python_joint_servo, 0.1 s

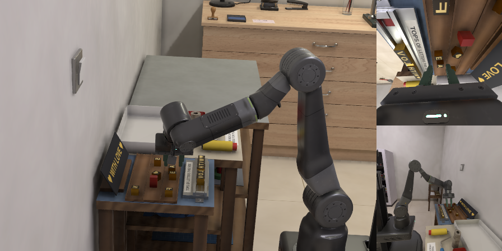R joints -13 24 89 -32 75 109, 524 -70 865, 4 -52 -85, 100 7 0, 33. Torso joints 214. Base. Camera 453 1638 1711, 2 -92 -39, -100 -4 4
arm.servo_j([-0.221, 0.415, 1.547, -0.560, 1.315, 1.909])
arm.gripper.move(0.033)
torso.move(0.214)
base.move(0.000, 0.000, 0.000)

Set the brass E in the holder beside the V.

arm.servo_j([-0.221, 0.424, 1.564, -0.564, 1.293, 1.923])
